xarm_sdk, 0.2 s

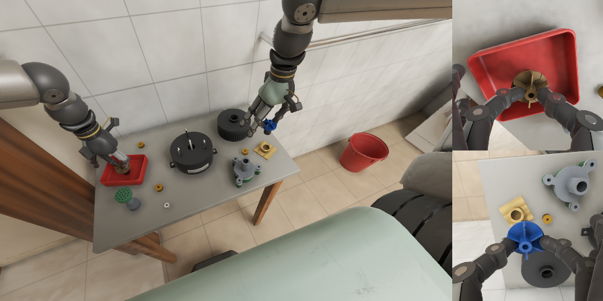R 460 -286 181, 0 0 -100, -6 100 0, 28, tips 0 -24 145, 23 78 145, 0 22 147, -23 84 143. L 549 206 59, -4 -3 -100, -57 -82 5, 11, tips 0 19 144, 23 -78 145, 0 -9 147, -23 -79 145. Base. Camera 126 -25 557, 57 -20 -79, -33 -94 0
right.set_servo_cartesian([459.6, -285.5, 180.7, 180.0, -0.3, -176.6])
right.set_gripper_position(190)
right.move_thumb(0.0, -23.7, 144.9)
right.move_index(23.0, 77.9, 145.1)
right.move_middle(0.0, 22.2, 146.7)
right.move_ring(-23.0, 83.6, 143.3)
left.set_servo_cartesian([549.4, 206.3, 59.0, 177.2, 0.8, -35.2])
left.set_gripper_position(71)
left.move_thumb(0.0, 19.0, 144.3)
left.move_index(23.0, -77.9, 144.9)
left.move_middle(0.0, -9.3, 146.7)
left.move_ring(-23.0, -78.7, 145.2)
base.move(0.0, 0.0, 0.0)

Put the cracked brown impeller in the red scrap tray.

right.set_servo_cartesian([459.4, -285.5, 181.1, 180.0, -0.2, -176.6])
right.set_gripper_position(90)
right.move_thumb(0.0, -5.4, 138.2)
right.move_index(23.0, 77.8, 145.2)
right.move_middle(0.0, -6.3, 133.9)
right.move_ring(-23.0, 88.2, 139.2)
left.set_servo_cartesian([549.6, 206.2, 56.5, 177.2, 0.7, -35.1])
left.set_gripper_position(0)
left.move_thumb(0.0, 5.0, 138.8)
left.move_index(23.0, -80.8, 143.5)
left.move_middle(0.0, 12.7, 134.6)
left.move_ring(-23.0, -81.6, 143.7)
